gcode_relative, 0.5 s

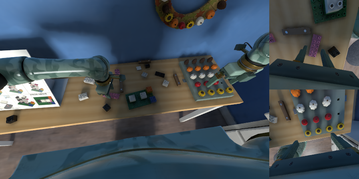R 354 -446 140, 0 0 -100, 0 -100 0, 110. L 426 95 43, 0 0 -100, -95 30 0, 47. Base. Camera 166 -9 530, 47 -6 -88, -13 -99 0

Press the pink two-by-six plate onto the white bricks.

T2 G91 G1 X0.2 Y1.4 Z-27.0
